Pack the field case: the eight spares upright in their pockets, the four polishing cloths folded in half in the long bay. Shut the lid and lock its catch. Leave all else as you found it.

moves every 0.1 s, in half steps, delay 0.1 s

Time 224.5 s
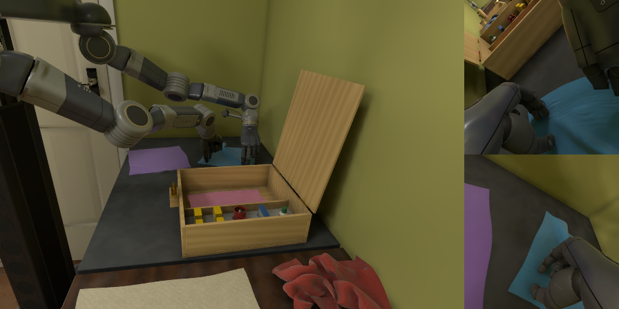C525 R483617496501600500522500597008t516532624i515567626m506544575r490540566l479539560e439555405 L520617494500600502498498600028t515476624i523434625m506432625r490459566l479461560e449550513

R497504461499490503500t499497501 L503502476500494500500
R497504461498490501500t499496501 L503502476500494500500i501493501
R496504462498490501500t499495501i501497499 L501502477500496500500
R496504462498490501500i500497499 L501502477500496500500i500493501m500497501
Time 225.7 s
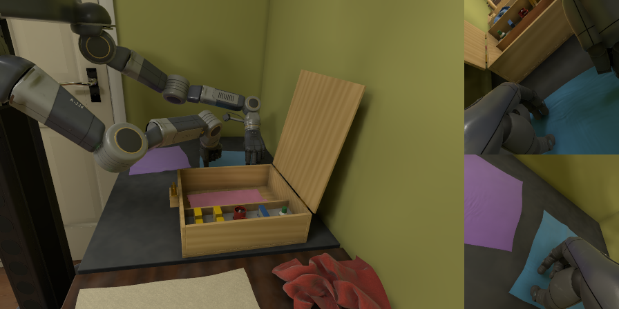C525 R483617475501600501501499600009t514529624i515565625m506543575r490540566l479539560e441562386 L523617482500600502489498599031t515476624i524431625m507430625r490459566l479461560e449552512

R501504463498490501500 L503504476
R501504463498490501500t501496501 L501504477500496500500m499498501
R498504462499492503500t502506499i501494499m500500498r500500498l500500499 L501504477500496500500
R498504462501492502500t502513497i502488497m500500497r500500497l501500497 L503504476500496500500i500495501
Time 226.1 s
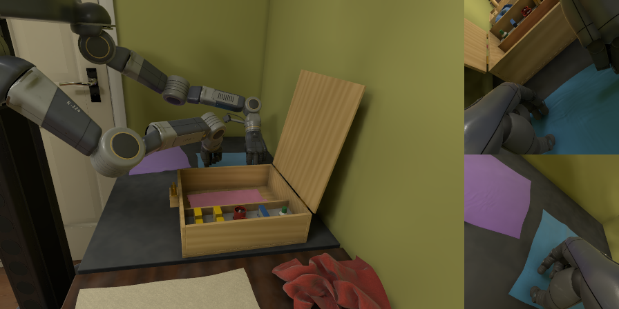C525 R484617468501600500494500600010t514529624i515565625m506543575r490540566l479539560e440563382 L524617478500600502486498599031t515476624i524430625m506431625r490459566l479461560e449553510

R499504464500492500500t503515496i503485495 L503502476500496500500
R500502470498494501500t502509498i502490497m500500497r500500497l501501497 L501502479502496499500
R500500479498494501500t501501501i500498500m500500497r500500497l501500497 L499504485i500495501
R498502488t500497502i499501501m500500497
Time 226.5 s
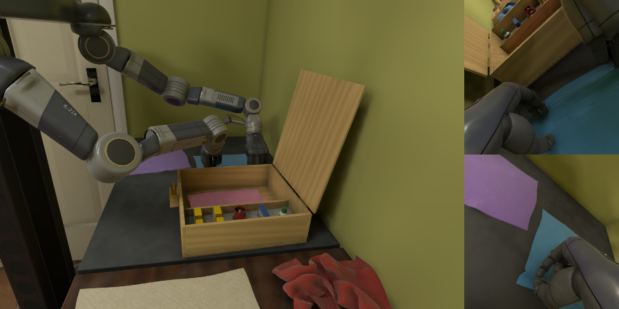C525 R484617462500600500489500599000t516540621i517556623m506544571r490540563l479540556e440565378 L525617474500600502484498599031t515476624i524430625m506431625r490459566l479461560e449553509

Rt500497501m500500497r500500497l500500498 L500504496
R496502497t500498501m500500497 L500504496500498500500
Ri500502501r499501499l500501499 Lm501497501
Rt500498501i499503502m499500500l500501501
